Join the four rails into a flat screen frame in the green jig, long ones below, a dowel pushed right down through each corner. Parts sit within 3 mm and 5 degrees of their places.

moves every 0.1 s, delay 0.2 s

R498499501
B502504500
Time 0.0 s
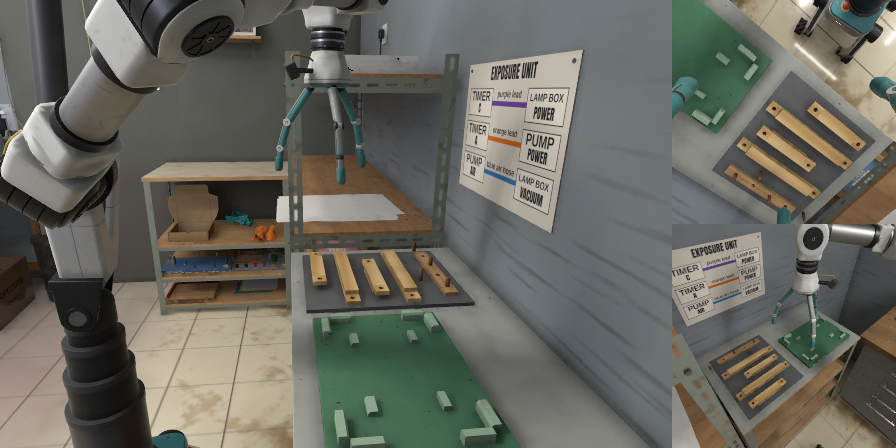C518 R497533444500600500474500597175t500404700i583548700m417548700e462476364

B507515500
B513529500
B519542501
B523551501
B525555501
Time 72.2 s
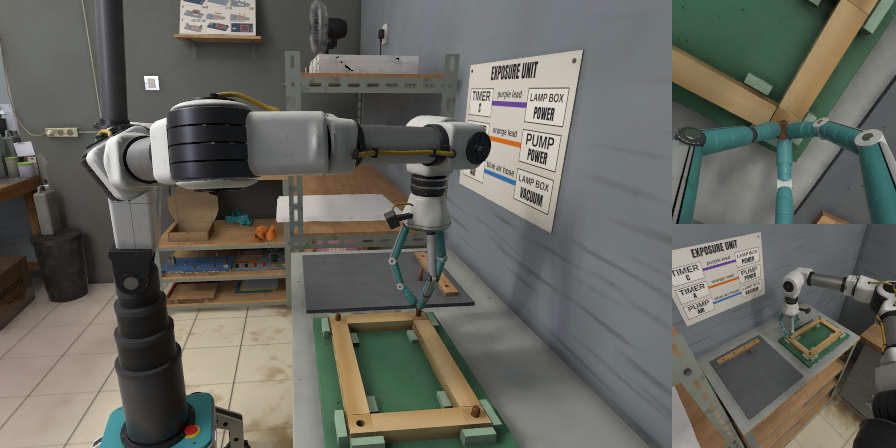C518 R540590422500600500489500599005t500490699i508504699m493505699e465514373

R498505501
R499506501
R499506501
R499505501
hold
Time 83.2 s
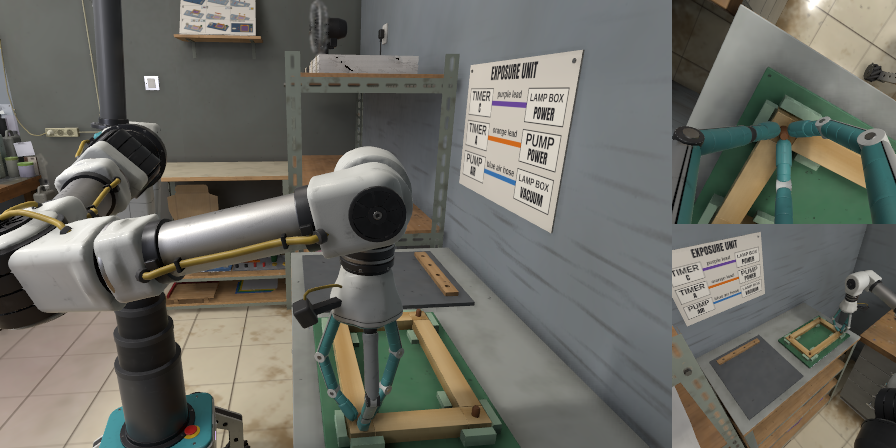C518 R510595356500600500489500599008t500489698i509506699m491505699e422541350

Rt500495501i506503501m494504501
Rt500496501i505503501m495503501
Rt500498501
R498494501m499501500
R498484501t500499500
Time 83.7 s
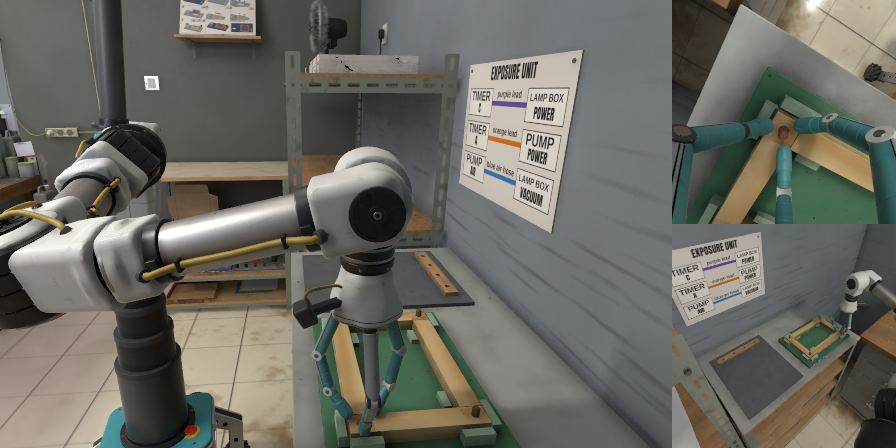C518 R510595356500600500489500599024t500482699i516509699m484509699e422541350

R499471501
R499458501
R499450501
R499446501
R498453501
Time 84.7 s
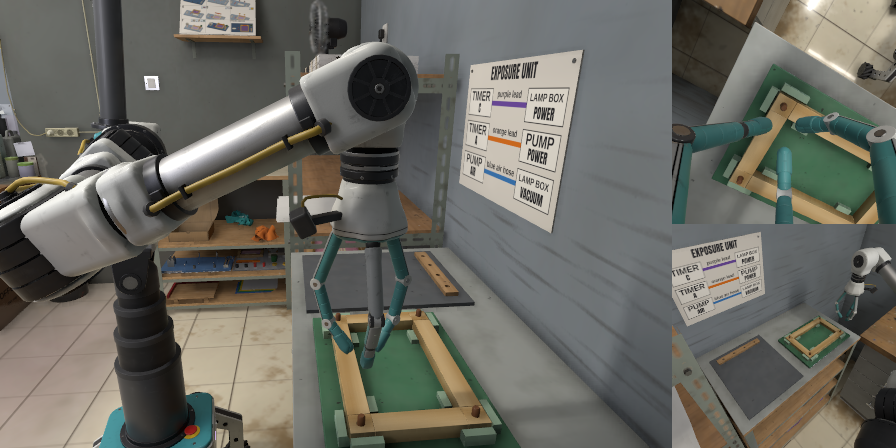C518 R510570356500600500489500599026t500480699i517510699m483510699e428534351

hold
hold
hold
hold
hold
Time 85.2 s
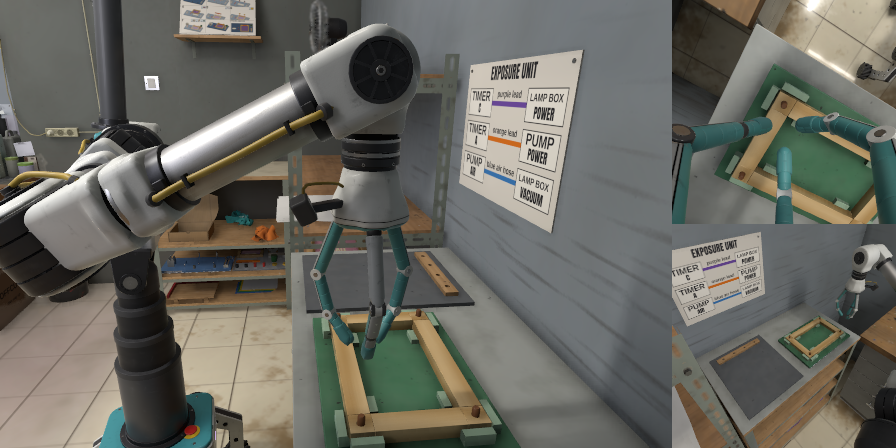C518 R510568356500600500489500599026t500480699i517510699m483510699e429533351

hold
hold
hold
hold
hold
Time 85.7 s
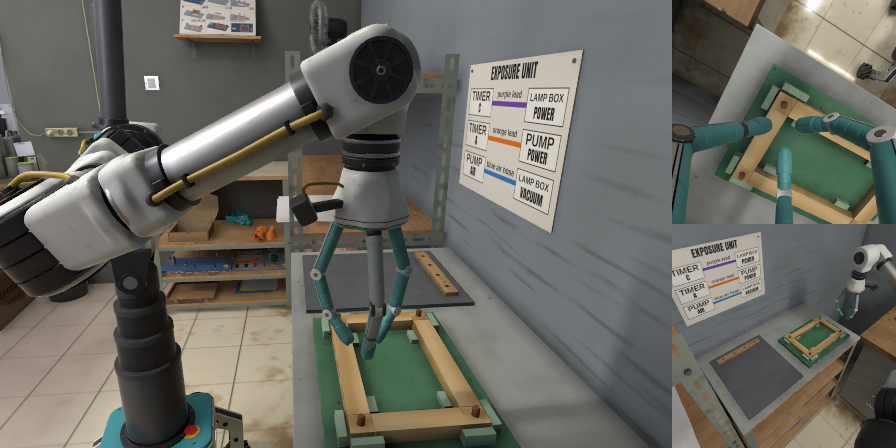C518 R510568356500600500489500599026t500480699i517510699m483510699e429533351

done
